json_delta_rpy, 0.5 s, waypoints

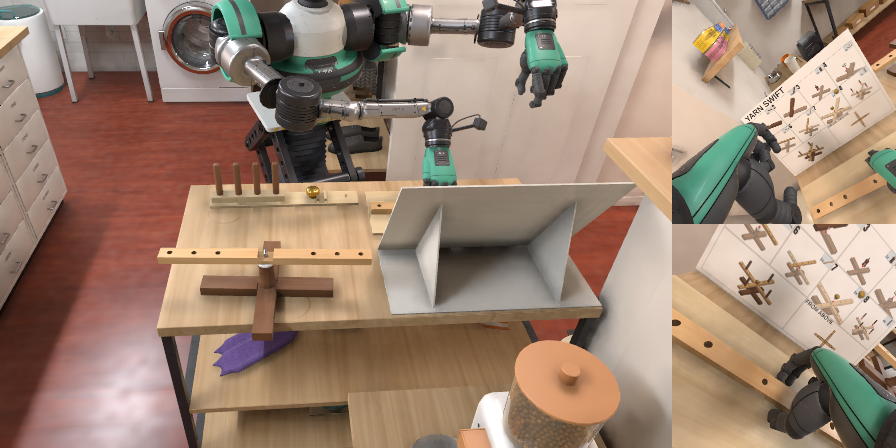R 511 134 25, 0 0 -100, 92 -39 0, 40, tips 15 19 124, 24 74 125, 7 74 125, -10 40 66, -21 39 59. L 585 245 301, -1 0 -100, -93 37 1, 32, tips 16 -15 109, 16 -80 109, 6 -44 74, -10 -40 66, -22 -39 60. Base. Camera 1340 -564 757, -71 36 -61, 43 90 3

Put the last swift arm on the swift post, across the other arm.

{"right": {"position": {"x": 0.0, "y": 0.1, "z": 0.1}, "grip": 0.08, "thumb": {"thumb_x": 3.0, "thumb_y": 35.1, "thumb_z": -10.6}, "index": {"index_x": -1.7, "index_y": -19.3, "index_z": -4.5}, "middle": {"middle_x": -0.9, "middle_y": -18.5, "middle_z": -5.5}, "ring": {"ring_x": 0.0, "ring_y": 0.0, "ring_z": -3.0}, "little": {"little_x": 0.0, "little_y": 0.0, "little_z": -2.0}}, "left": {"position": {"x": 0.0, "y": 0.1, "z": -0.1}, "grip": 0.34, "thumb": {"thumb_x": -0.1, "thumb_y": 0.2, "thumb_z": 0.0}, "index": {"index_x": 0.2, "index_y": 0.3, "index_z": 0.4}, "middle": {"middle_x": 0.0, "middle_y": 0.0, "middle_z": -0.4}, "ring": {"ring_x": -0.1, "ring_y": 0.1, "ring_z": 0.0}, "little": {"little_x": 0.7, "little_y": 0.1, "little_z": -0.8}}}
